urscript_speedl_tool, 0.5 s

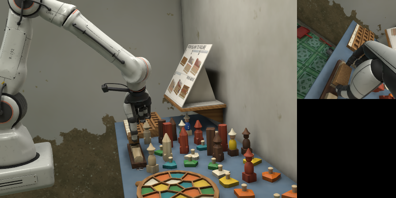R -84 356 1305, 1 100 -2, -11 2 99, 41, tips 23 24 176, 22 108 178, 9 64 89, -14 61 79, -31 60 72. Base. Camera 433, -1 17 99, 100 8 0

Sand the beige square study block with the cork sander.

speedl(in_tool([0.002, 0.026, 0.020, 0.00, 0.00, 0.00]), a=5)
rq_move(206)
set_thumb([0.000, 0.000, 0.000])
set_index([0.000, 0.000, 0.000])
set_middle([0.000, 0.000, 0.000])
set_ring([0.000, 0.000, 0.000])
set_little([0.000, 0.000, 0.000])
set_base([0.000, 0.000, 0.000])
